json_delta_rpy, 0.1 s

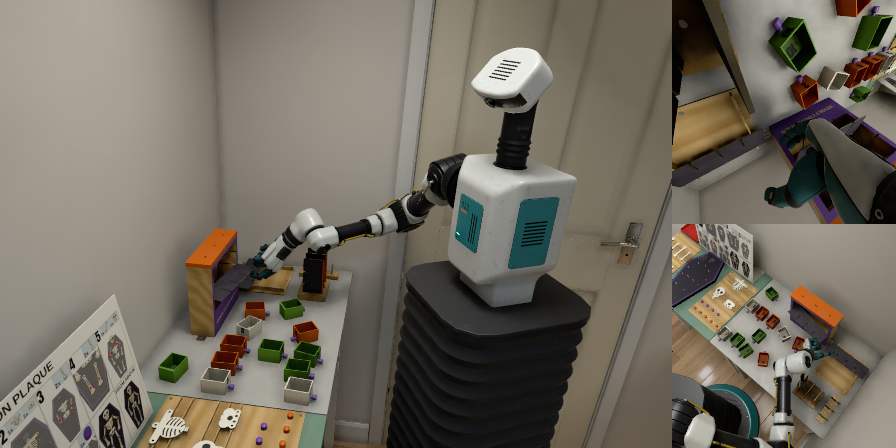R 436 -531 123, 51 -77 -38, 41 61 -68, 68, tips 15 5 124, 23 88 125, 6 88 125, -10 40 67, -21 39 59. Base. Camera 666 820 831, -31 -87 -39, -95 31 5

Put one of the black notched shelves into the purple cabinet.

{"arm": {"position": {"x": -2.8, "y": -4.1, "z": -3.7}, "rotation": {"roll": 4.3, "pitch": -1.1, "yaw": -5.1}}}
